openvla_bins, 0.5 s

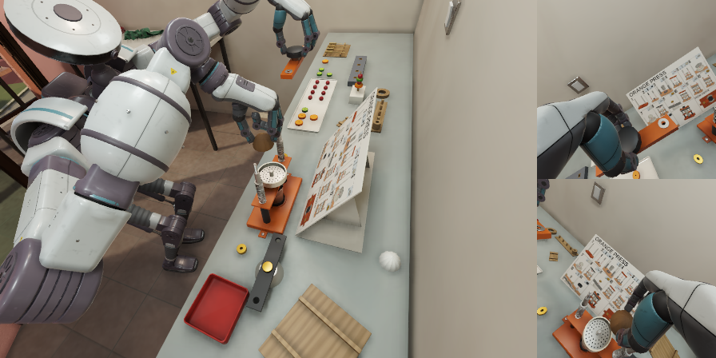R -15 -106 630, 12 66 74, 99 1 -16, 22, tips 21 28 153, 23 86 155, 9 55 79. L 84 -411 806, 11 66 74, -93 -18 31, 47, tips 22 -23 153, 34 -91 155, 9 -91 155. Base. Camera 697, -11 -66 -74

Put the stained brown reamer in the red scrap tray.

87 187 71 128 128 128 13 128 128 128 128 128 128 128 128 128 128 128 128 128 128 128 70 128 128 128 128 128 128 128 128 128 128 128 128
